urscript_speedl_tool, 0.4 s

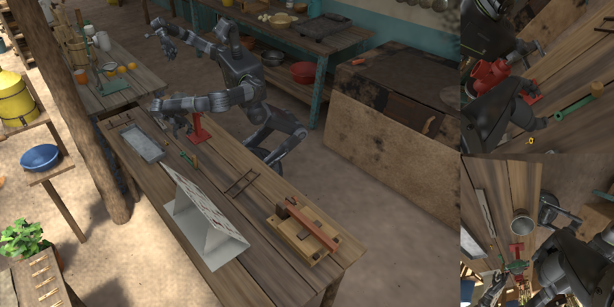R -411 841 1784, 15 34 -93, 36 86 37, 0, tips 21 44 80, 17 48 124, 6 44 75, -10 40 66, -22 39 60. L -299 1029 1294, -6 100 -2, -81 -6 -58, 52, tips 15 -13 124, 24 -79 126, 6 -79 125, -10 -40 66, -21 -39 60. Base. Camera 1171, -3 67 74, 100 5 0

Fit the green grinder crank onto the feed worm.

speedl(in_tool([0.000, 0.000, -0.001, 0.00, 0.00, 0.00]), a=5) # right
rq_move(255) # right
set_thumb([0.000, 0.000, 0.000]) # right
set_index([0.000, 0.000, 0.000]) # right
set_middle([0.000, 0.000, 0.000]) # right
set_ring([0.000, 0.000, 0.000]) # right
set_little([0.000, 0.000, 0.000]) # right
speedl(in_tool([-0.010, 0.026, 0.163, 0.14, 0.04, 0.00]), a=5) # left
rq_move(132) # left
set_thumb([0.000, -0.003, 0.000]) # left
set_index([0.000, 0.001, 0.000]) # left
set_middle([0.001, 0.001, 0.000]) # left
set_ring([-0.002, 0.000, 0.000]) # left
set_little([0.001, -0.001, -0.001]) # left
set_base([0.000, 0.000, 0.000])
